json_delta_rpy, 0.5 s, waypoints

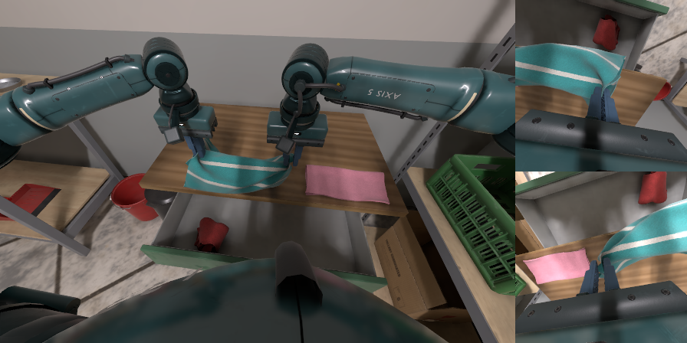R 449 -17 975, 12 -2 -99, 0 100 -2, 11. L 444 208 977, 12 1 -99, 0 100 1, 3. Base. Camera 108 12 1294, 67 10 -73, 15 -99 0

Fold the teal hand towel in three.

{"right": {"position": {"x": 71.9, "y": 1.4, "z": -53.6}, "rotation": {"roll": 0.0, "pitch": -4.3, "yaw": 0.0}, "grip": 0.00}, "left": {"position": {"x": 70.3, "y": 2.4, "z": -53.3}, "rotation": {"roll": -0.3, "pitch": -4.0, "yaw": 0.0}, "grip": 0.00}}
